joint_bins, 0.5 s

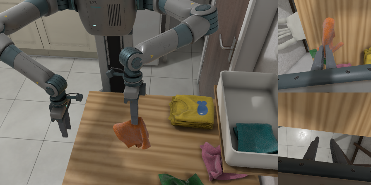R joints 102 28 -119 97 90 -63 -18, 658 -152 132, 13 0 -99, 99 -7 13, 37. L joints 108 29 -104 90 91 -78 -36, 723 161 304, 27 3 -96, -96 11 -27, 7. Torso joints 725. Base. Camera 1388 198 1184, -68 -2 -74, -2 100 -1

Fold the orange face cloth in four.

128 128 128 128 128 128 128 74 105 118 122 121 117 150 142 11 128 128 128 128
